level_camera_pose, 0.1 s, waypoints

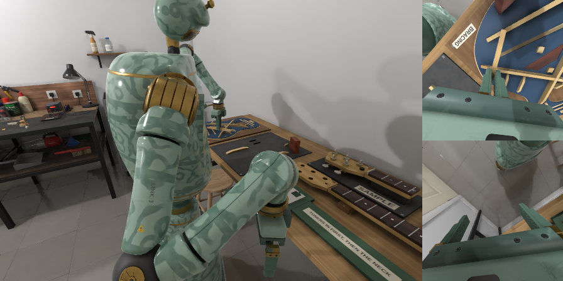R 111 426 313, -1 100 1, 8 -1 100, 110. L 32 441 1140, 0 100 -1, 45 1 89, 7. Base. Camera 511, -2 42 91, 100 4 0
R528606328499600501508499600110 L508610535500600499545501589007 B500500500

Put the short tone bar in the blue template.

R528607328 L506610538500600499553501585000
